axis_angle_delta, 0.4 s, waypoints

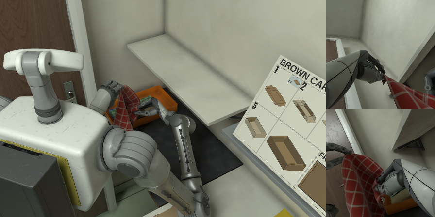R 506 -43 212, -27 91 -30, 83 38 40, 0, tips 17 40 135, 26 54 136, 6 53 136, -11 51 131. L 461 9 345, 98 -2 -22, -21 24 -95, 0, tips 18 -49 135, 26 -63 135, 6 -55 137, -11 -58 131. Base. Camera -462 -523 1108, 72 27 -64, 34 -94 -1

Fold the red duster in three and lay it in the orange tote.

right position: 1.0 1.3 1.4; rotation: -0.11 -0.82 -0.56 13.9; thumb: 0.2 1.8 -0.6; index: -0.3 -1.1 -0.4; middle: 0.0 -0.7 -0.4; ring: 0.0 0.0 0.0
left position: 0.5 1.5 -0.4; rotation: 0.09 0.13 0.99 3.7; gripper: 0.0; thumb: 0.0 -0.7 -0.3; index: -0.1 0.5 -0.2; middle: 0.0 0.6 -0.3; ring: 0.0 0.0 0.0
